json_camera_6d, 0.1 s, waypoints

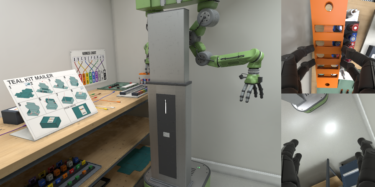R 682 27 1242, 5 97 22, 87 -15 47, 126, tips 18 -74 147, 18 74 147, -18 74 147, -18 -74 147. L 93 -206 2010, 6 97 22, -38 23 -90, 53, tips 18 34 146, 18 -35 146, -18 -35 146, -18 34 146. Base. Camera 370, -5 -97 -22
{"right": {"position": [0.682, 0.027, 1.242], "rotation": [-0.495, -0.165, 0.853, 0.867, -0.151, 0.474], "gripper": 0.126, "thumb": [0.018, -0.074, 0.147], "index": [0.018, 0.074, 0.147], "middle": [-0.018, 0.074, 0.147], "ring": [-0.018, -0.074, 0.147]}, "left": {"position": [0.093, -0.206, 2.010], "rotation": [0.924, 0.031, -0.382, -0.379, 0.228, -0.897], "gripper": 0.053, "thumb": [0.018, 0.034, 0.146], "index": [0.018, -0.035, 0.146], "middle": [-0.018, -0.035, 0.146], "ring": [-0.018, 0.034, 0.146]}, "base": [0.000, 0.000, 0.000]}

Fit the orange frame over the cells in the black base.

{"right": {"position": [0.681, 0.027, 1.242], "rotation": [-0.495, -0.166, 0.853, 0.867, -0.151, 0.474], "gripper": 0.126, "thumb": [0.018, -0.074, 0.147], "index": [0.018, 0.074, 0.147], "middle": [-0.018, 0.074, 0.147], "ring": [-0.018, -0.074, 0.147]}, "left": {"position": [0.078, -0.197, 1.976], "rotation": [0.928, 0.032, -0.371, -0.368, 0.228, -0.901], "gripper": 0.038, "thumb": [0.018, 0.005, 0.136], "index": [0.018, 0.008, 0.129], "middle": [-0.018, 0.008, 0.129], "ring": [-0.018, -0.007, 0.130]}, "base": [0.000, 0.000, 0.001]}
